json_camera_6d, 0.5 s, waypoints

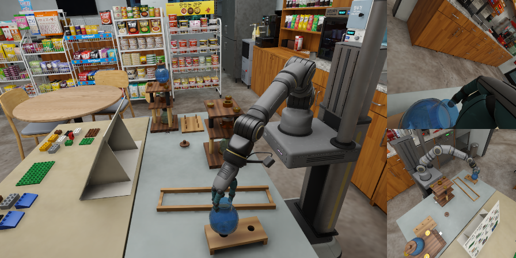R 82 204 618, 5 89 46, -76 33 -56, 24, tips 13 14 104, 13 64 105, 5 37 57. Base. Camera 615, -5 -89 -46
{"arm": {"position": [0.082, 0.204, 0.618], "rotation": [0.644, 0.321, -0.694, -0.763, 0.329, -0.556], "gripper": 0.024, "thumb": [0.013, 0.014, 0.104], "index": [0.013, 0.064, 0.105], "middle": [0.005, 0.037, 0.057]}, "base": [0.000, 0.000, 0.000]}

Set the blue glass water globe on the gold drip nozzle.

{"arm": {"position": [0.089, 0.109, 0.647], "rotation": [0.536, 0.364, -0.762, -0.843, 0.283, -0.458], "gripper": 0.009, "thumb": [0.014, 0.031, 0.101], "index": [0.015, 0.046, 0.101], "middle": [0.005, 0.037, 0.054]}, "base": [0.000, 0.000, 0.000]}
